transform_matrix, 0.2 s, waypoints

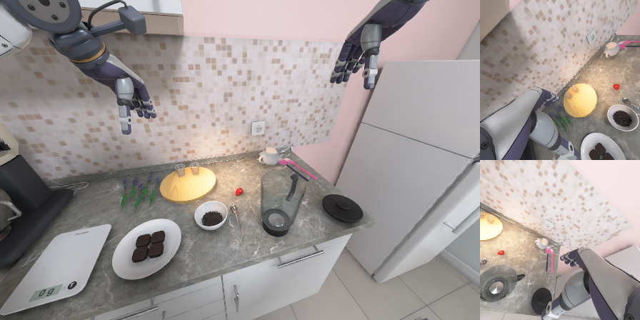R 533 -270 1403, 0 0 -100, 100 0 0, 96, tips 15 -12 123, 21 106 124, 4 106 125, -13 107 122, -28 104 102. L 528 222 1317, 0 0 -100, -100 0 0, 96, tips 15 12 123, 21 -106 124, 4 -106 125, -13 -107 122, -28 -104 102. Base. Head -3 31. Camera 139 -1 1434, 86 -4 -52, -4 -100 0
right matrix: 0.000 1.000 0.002 0.533 1.000 0.000 -0.002 -0.270 -0.002 0.002 -1.000 1.403; gripper: 0.096; thumb: 0.015 -0.012 0.123; index: 0.021 0.106 0.124; middle: 0.004 0.106 0.125; ring: -0.013 0.107 0.122; little: -0.028 0.104 0.102
left matrix: 0.001 -1.000 -0.001 0.528 -1.000 -0.001 -0.002 0.222 0.002 0.001 -1.000 1.317; gripper: 0.096; thumb: 0.015 0.012 0.123; index: 0.021 -0.106 0.124; middle: 0.004 -0.106 0.125; ring: -0.013 -0.107 0.122; little: -0.028 -0.104 0.102
base: 0.000 0.000 0.000
head: -0.045 0.543

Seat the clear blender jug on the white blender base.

right matrix: 0.000 1.000 0.000 0.534 1.000 0.000 0.000 -0.273 0.000 0.000 -1.000 1.402
left matrix: 0.001 -1.000 -0.001 0.528 -1.000 -0.001 0.000 0.219 0.000 0.001 -1.000 1.317
base: -0.007 0.032 -0.030
